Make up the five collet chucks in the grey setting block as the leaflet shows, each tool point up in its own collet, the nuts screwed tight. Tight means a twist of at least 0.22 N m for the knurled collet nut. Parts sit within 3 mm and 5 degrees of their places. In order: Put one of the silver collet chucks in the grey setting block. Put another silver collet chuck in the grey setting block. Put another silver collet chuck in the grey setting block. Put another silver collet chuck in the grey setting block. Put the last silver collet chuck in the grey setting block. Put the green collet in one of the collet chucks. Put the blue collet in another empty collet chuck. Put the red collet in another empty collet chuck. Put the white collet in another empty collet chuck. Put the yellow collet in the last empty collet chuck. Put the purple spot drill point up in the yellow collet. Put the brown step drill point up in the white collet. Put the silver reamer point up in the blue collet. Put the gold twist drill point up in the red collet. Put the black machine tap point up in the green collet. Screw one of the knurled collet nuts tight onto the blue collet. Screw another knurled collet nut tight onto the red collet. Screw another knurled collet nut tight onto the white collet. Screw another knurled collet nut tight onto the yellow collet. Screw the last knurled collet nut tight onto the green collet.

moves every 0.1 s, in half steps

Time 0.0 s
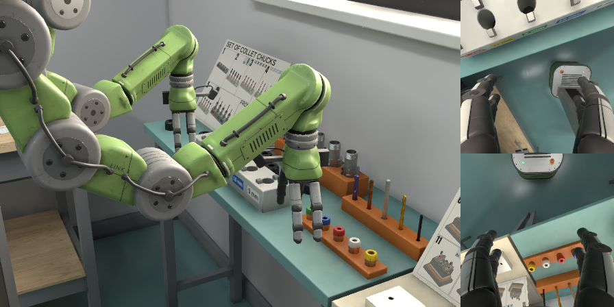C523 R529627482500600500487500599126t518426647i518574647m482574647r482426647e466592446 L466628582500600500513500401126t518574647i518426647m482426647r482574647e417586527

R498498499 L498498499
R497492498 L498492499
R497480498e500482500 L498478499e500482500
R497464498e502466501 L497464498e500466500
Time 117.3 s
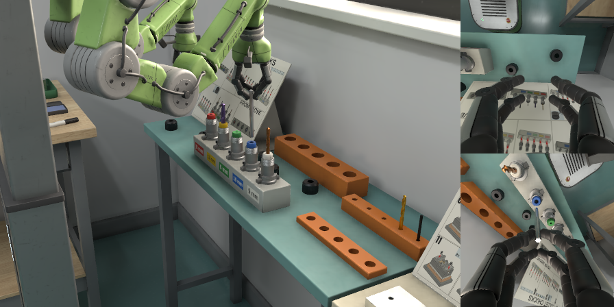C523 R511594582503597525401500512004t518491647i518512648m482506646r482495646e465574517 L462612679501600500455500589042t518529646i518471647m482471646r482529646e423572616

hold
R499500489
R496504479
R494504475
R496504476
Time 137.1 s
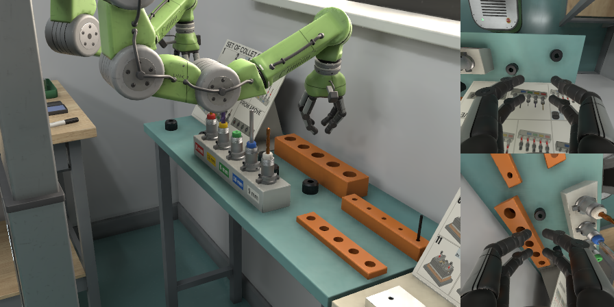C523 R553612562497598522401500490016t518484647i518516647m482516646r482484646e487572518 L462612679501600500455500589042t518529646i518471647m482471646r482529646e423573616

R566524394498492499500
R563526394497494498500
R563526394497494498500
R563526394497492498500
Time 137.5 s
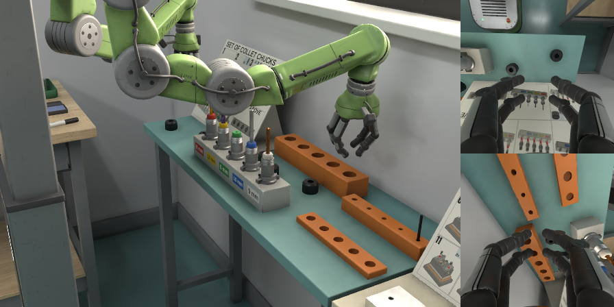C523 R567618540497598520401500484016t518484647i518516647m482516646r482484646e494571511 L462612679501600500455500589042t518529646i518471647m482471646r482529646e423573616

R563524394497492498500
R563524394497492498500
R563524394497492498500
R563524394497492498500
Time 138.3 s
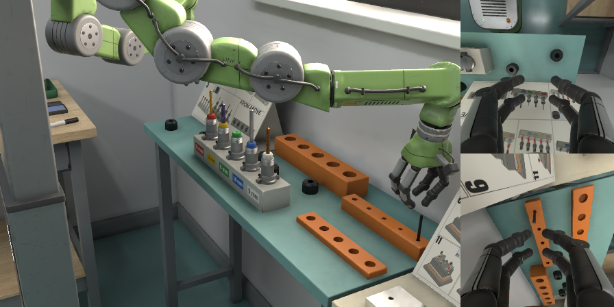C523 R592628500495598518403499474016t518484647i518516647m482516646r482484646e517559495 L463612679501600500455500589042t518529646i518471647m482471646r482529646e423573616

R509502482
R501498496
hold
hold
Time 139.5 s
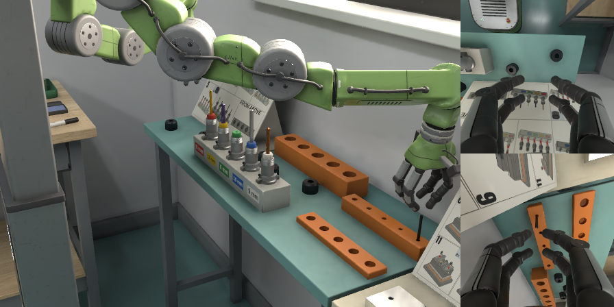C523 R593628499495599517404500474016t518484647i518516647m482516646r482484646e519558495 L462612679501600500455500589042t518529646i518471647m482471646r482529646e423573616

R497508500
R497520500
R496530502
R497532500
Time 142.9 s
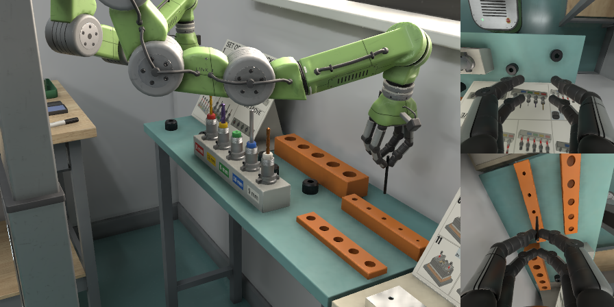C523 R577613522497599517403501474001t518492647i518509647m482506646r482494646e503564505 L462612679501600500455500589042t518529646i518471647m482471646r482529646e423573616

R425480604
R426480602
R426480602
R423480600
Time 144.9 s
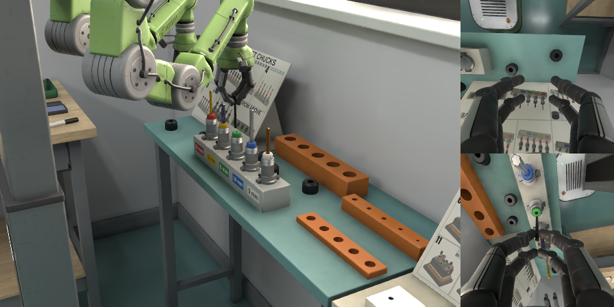C523 R499603598496598517404500474001t518492647i518509647m482506646r482494646e466575527 L462612679501600500455500589042t518529646i518471647m482471646r482529646e423573616

hold
hold
hold
hold
R501500493
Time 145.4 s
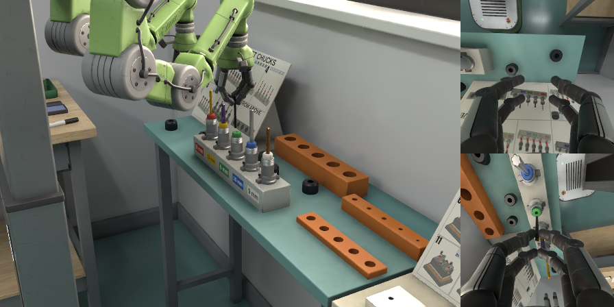C523 R499603598496598517404500474001t518492647i518509647m482506646r482494646e466575527 L462612679501600500455500589042t518529646i518471647m482471646r482529646e423573616

hold
hold
hold
R501502493
R503506490
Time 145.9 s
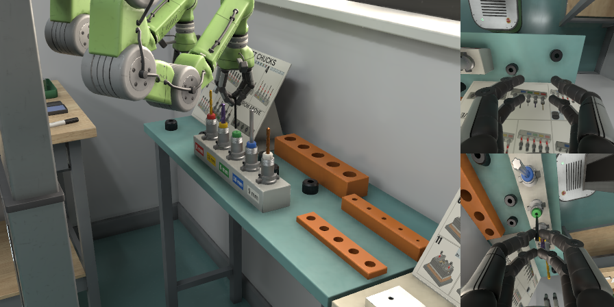C523 R499604597496598517404500474001t518492647i518509647m482506646r482494646e466575526 L462612679501600500455500589042t518529646i518471647m482471646r482529646e423573616

R502506491
hold
hold
R500498497
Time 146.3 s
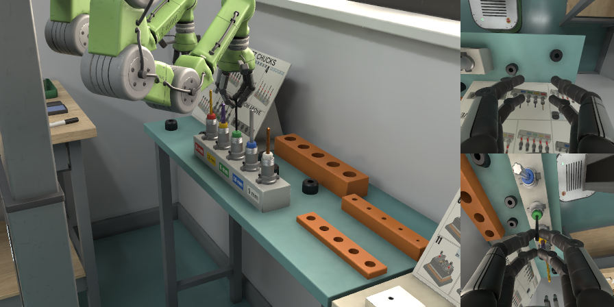C523 R499605596496598517404500474001t518492647i518509647m482506646r482494646e466576526 L462612679501600500455500589042t518529646i518471647m482471646r482529646e423573616

hold
Re501494498
R501500496
R501504496
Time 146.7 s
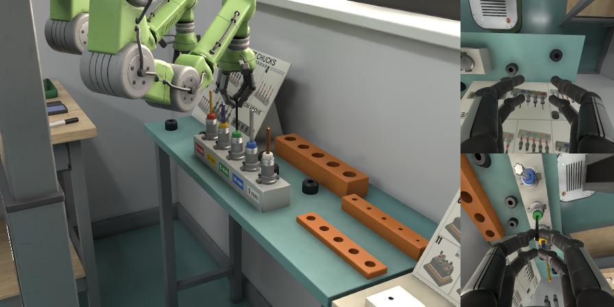C523 R500605596496598517404500474001t518492647i518509647m482506646r482494646e466575525 L462612679501600500455500589042t518529646i518471647m482471646r482529646e423572616

R498508496e498496496
R497508498
R498506496
R500502497
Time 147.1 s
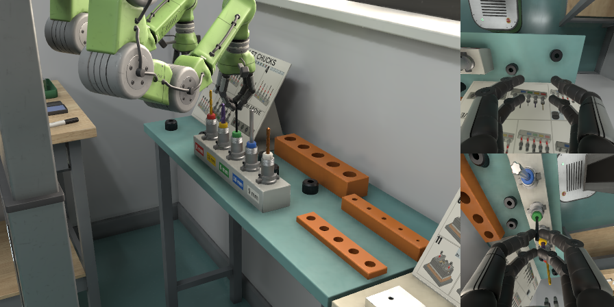C523 R500606596496598517404500474001t518492647i518509647m482506646r482494646e465575525 L462612679501600500455500589042t518529646i518471647m482471646r482529646e423572616

R500500497
hold
hold
R500508497
R500518497
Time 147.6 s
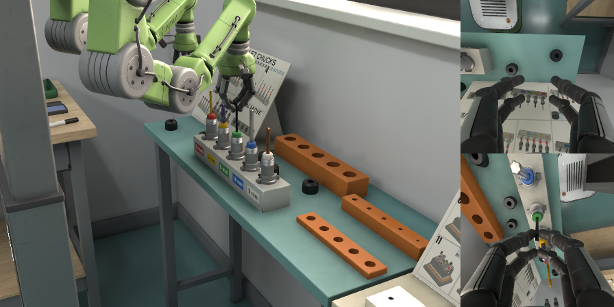C523 R500608596496598517404500474001t518492647i518509647m482506646r482494646e465576525 L462612679501600500455500589042t518529646i518471647m482471646r482529646e423572616

R500524497
R500528497
R498526496
R498522496t500506498i500492497m500494498r500506498
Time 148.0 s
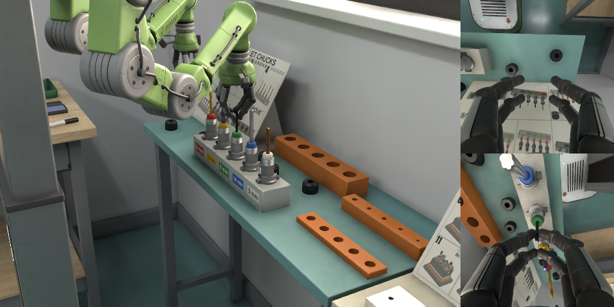C523 R500614596496598517404500474001t518492647i518509647m482506646r482494646e465579524 L462612679501600500455500589042t518529646i518471647m482471646r482529646e423572616

Rt500502499i500497499m500498499r500502499
R500504497t500499500i500501500m500501500r500499500
Rt500499500i500501500m500501500r500499500
Rt500498500i500502500m500502500r500498500
Rt500498500i500502500m500502500r500498500
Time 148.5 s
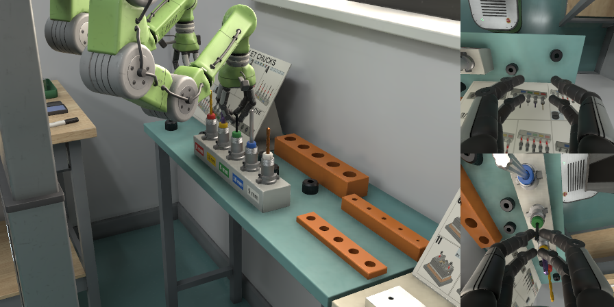C523 R500615596496598517404500474006t518489647i518511647m482508646r482492646e465580523 L462612679501600500455500589042t518529646i518471647m482471646r482529646e423572616

Rt500495500i500505500m500506500r500494500
Rt500495499i500505499m500507500r500493500
hold
Rt500498500
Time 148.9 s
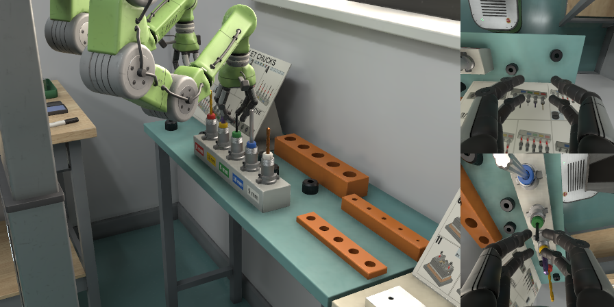C523 R500615596496598517404500474015t518485646i518515646m482514646r482486646e465580523 L462612679501600500455500589042t518529646i518471647m482471646r482529646e423572616

R497496498 L500498497500498500500
R497482498 L500500500500492500500
R500462497500498500500r500499501 L499504504500482500500
R507438498500494500500 L498510512500464500500
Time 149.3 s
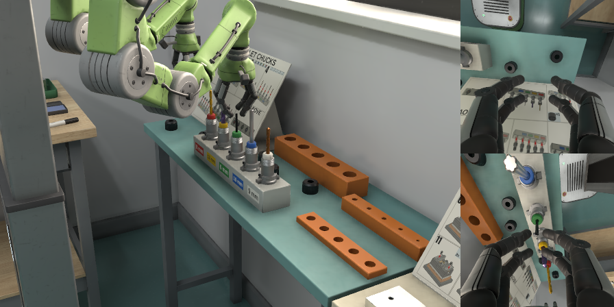C523 R500611596496598517404500473017t518484647i518516646m482515646r482485646e465578524 L462613680501600500449501586042t518529646i518471647m482471646r482529646e423572617

R513426500498484499500t500497499i500503500m500504500r500496500 L502514517500446500500
R530452504496464499500t500492500i500508501m500509501r500491500 L503516522500434500500
R549490509494444498500t500488500i500512501m500513501r500487500 L503520525500426500500
R565524511494426495500i500510500m500510500r500490500 L503522525500424500500
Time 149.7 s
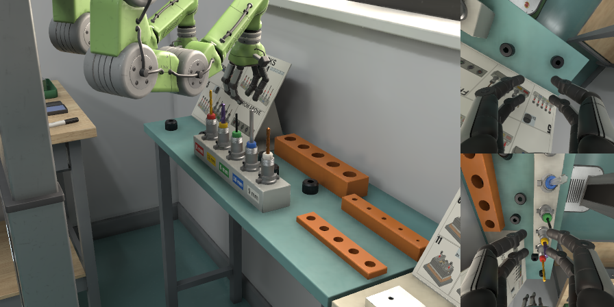C523 R507602598492599512417500444035t518474647i518525647m482525647r482475647e470568530 L463618685500600499412501548042t518529646i518471647m482471646r482529646e425571620

R577546512493414492500 L503522525502424501500
R580554512495408493500 L503520525503424500500
R578554511496408492500 L503520525501424498500
R578554511499408489500 L500520526500424500500
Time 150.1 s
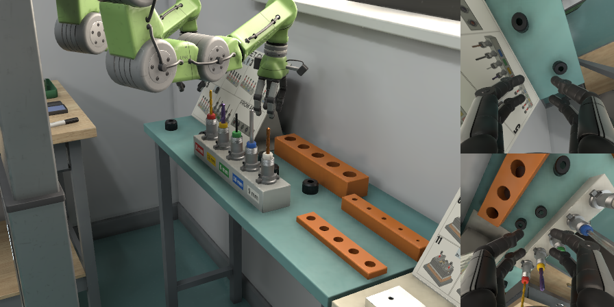C523 R525614600492600501470499405042t518471647i518529647m482528646r482471647e481563538 L464623692500600499400500493042t518529646i518471647m482471646r482529646e426569624

R578554511502408488500 L500518526500424500500
R575552511504410488500 L501518521501430498500
R568548511504418488500 L501516518501440498500
R551536507505440491500 L500510513503456500500
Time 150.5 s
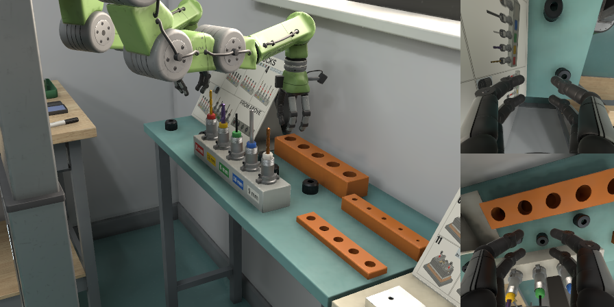C523 R540625603498600499531499405042t518471647i518529647m482529646r482471647e489560545 L464627697501600499415500447042t518529646i518471647m482471646r482529646e427567628

R533522503503462492500 L501504506502472501500
R516510500504480495500 L500500500500488500500
L497498498501496498500
hold
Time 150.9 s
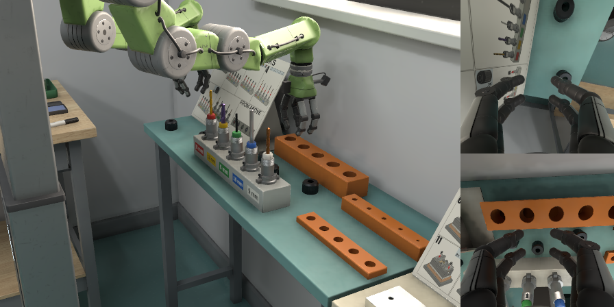C523 R543627604500600500543500410042t518471647i518529647m482529646r482471647e492559546 L464628698501600500420500440042t518529646i518471647m482471646r482529646e428567629

hold
hold
hold
B496500500
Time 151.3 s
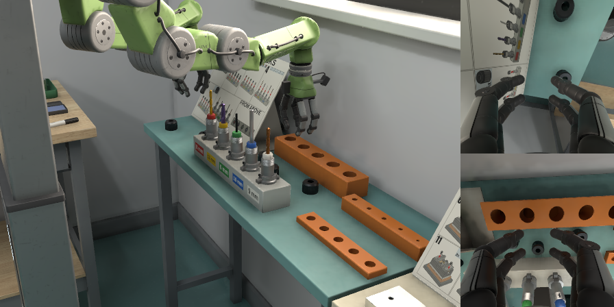C523 R543627604500600500543500410042t518471647i518529647m482529646r482471647e491559546 L464628698501600500420501440042t518529646i518471647m482471646r482529646e428567629

B483501501
B467501502
B457501502
B457501502
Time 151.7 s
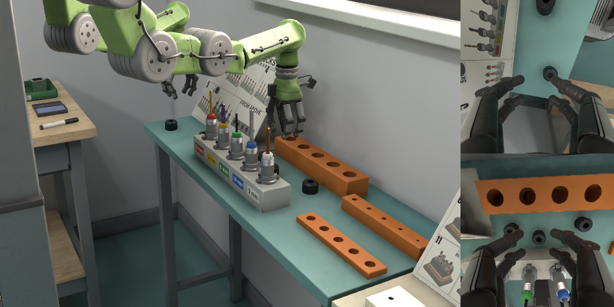C523 R531627599500600500543500410042t518471647i518529647m482529646r482471647e480560541 L451628692501600500420500440042t518529646i518471647m482471646r482529646e416567624

B466501502
B482500501
L521508506
hold
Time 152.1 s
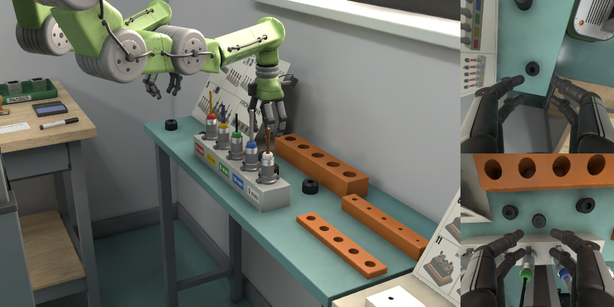C523 R522626595501600501544500410042t518471647i518529647m482529646r482471647e473559538 L443627688501600500420501439042t518529646i518471647m482471646r482529646e408567620

hold
hold
hold
hold
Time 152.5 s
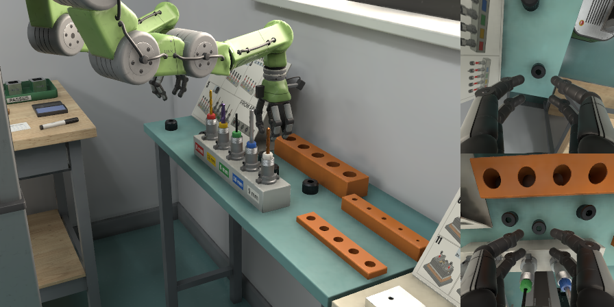C523 R525627596500600500544500410042t518471647i518529647m482529646r482471647e473560537 L445628690501600500420500439042t518529646i518471647m482471646r482529646e408567620

hold
hold
hold
R507510501 L509508502499488502500
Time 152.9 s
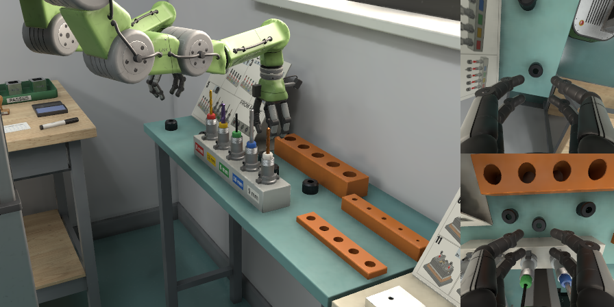C523 R524627596500600500544500410042t518471647i518529647m482529646r482471647e473559538 L444628689501600500421500439042t518529646i518471647m482471646r482529646e408567620

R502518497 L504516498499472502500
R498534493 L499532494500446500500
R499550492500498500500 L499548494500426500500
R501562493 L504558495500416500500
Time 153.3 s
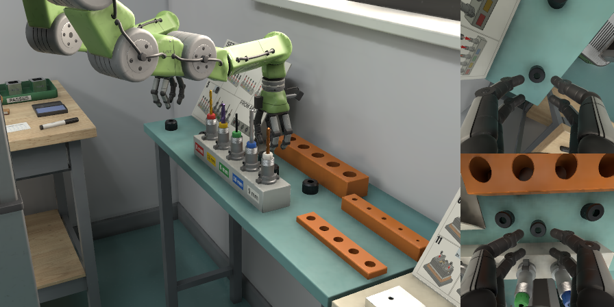C523 R525636595500600500544500410042t518471647i518529647m482529646r482471647e473562538 L445637689500600499454499411042t518529646i518471647m482471646r482529646e409567621

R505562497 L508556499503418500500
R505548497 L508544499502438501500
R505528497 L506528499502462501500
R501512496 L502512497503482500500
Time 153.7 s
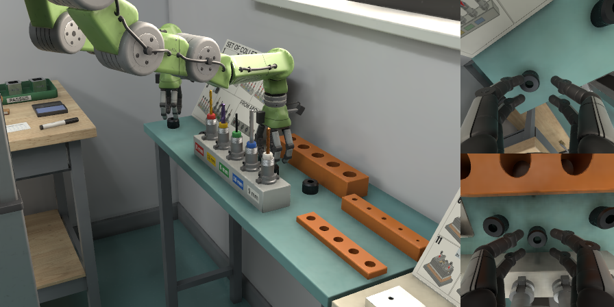C523 R526645595499600499544500410042t518471647i518529647m482529646r482471647e476563540 L447646690499600499493499400042t518529646i518471647m482471646r482529646e411568623

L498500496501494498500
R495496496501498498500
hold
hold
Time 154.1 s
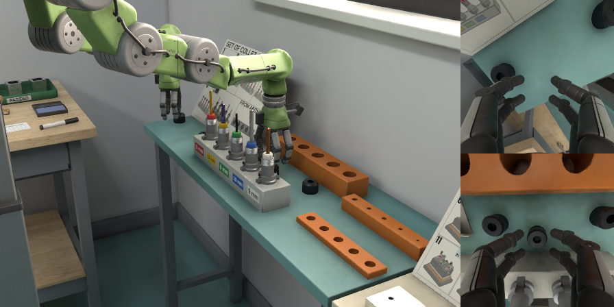C523 R525645595500600500545500411042t518471647i518529647m482529646r482471647e475564539 L447645689500600499494499400042t518529646i518471647m482471646r482529646e411568623

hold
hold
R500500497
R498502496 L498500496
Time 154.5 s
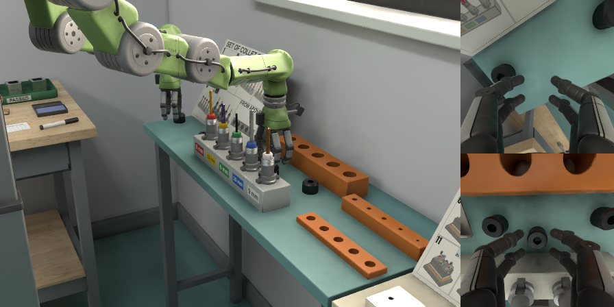C523 R526646596500600500545500411042t518471647i518529647m482529646r482471647e475563540 L447646690500600499494499400042t518529646i518471647m482471646r482529646e411568623

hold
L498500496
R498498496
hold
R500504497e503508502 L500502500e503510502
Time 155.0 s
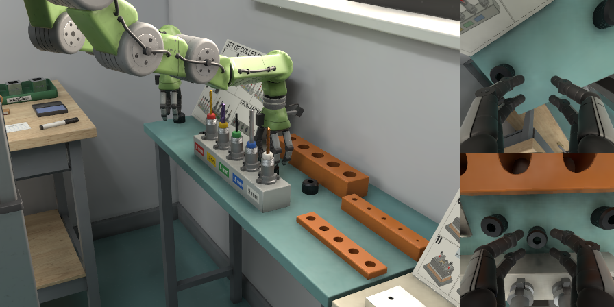C523 R526646595500600500545500411042t518471647i518529647m482529646r482471647e475564539 L447646689500600499494499400042t518529646i518471647m482471646r482529646e411569623

L503496510503496500500e507506511
R498500496 L507486523503494500500
L513472548500490500500
L514472562500486500500
